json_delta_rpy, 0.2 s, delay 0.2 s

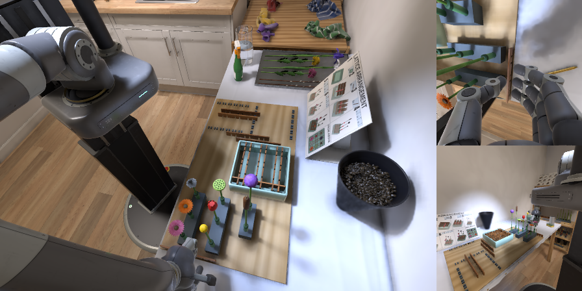R 498 -159 117, -12 28 -95, 37 -88 -30, 11, tips 0 -18 176, 30 17 178, 0 16 178, -30 16 178. Base. Camera 682 -148 835, -42 42 -80, 79 60 -10

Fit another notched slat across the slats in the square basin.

{"arm": {"position": {"x": -1.8, "y": 3.8, "z": -11.9}}}
